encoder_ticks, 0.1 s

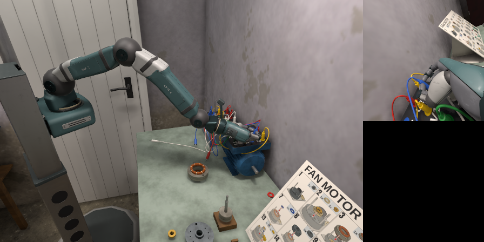R joints 53 63 77 -31 86, 573 -615 196, 93 -23 -29, -28 -95 -15, 0, tips 17 35 106, 19 56 109, 6 45 63. Torso joints 754. Base. Camera -112 -967 657, 56 67 -49, 75 -66 -3
2647,2765,2926,1693,3032,0,17,35,106,19,56,109,6,45,63,754,0,0,2048

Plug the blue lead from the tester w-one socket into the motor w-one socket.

2648,2786,2920,1643,3029,0,19,44,102,20,47,104,6,45,63,754,0,0,2048
